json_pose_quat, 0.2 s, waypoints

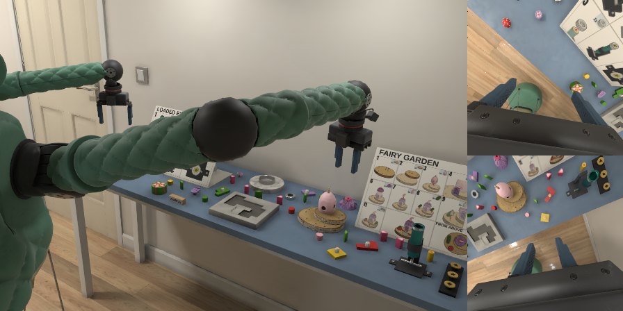R 253 -996 328, 12 -4 -99, -65 -76 -5, 41. L 763 -146 272, 0 0 -100, 0 -100 0, 110. Base. Camera -906 -749 795, 93 6 -36, 7 -100 2
{"right": {"position": [0.253, -0.996, 0.328], "rotation": [0.002, -0.937, 0.345, -0.064], "gripper": 0.041}, "left": {"position": [0.763, -0.146, 0.272], "rotation": [0.001, -1.000, 0.000, 0.001], "gripper": 0.110}, "base": [0.000, 0.000, 0.000]}

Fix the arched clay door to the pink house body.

{"right": {"position": [0.290, -0.956, 0.340], "rotation": [0.002, -0.938, 0.336, -0.081]}, "left": {"rotation": [0.001, -1.000, 0.000, 0.000]}}
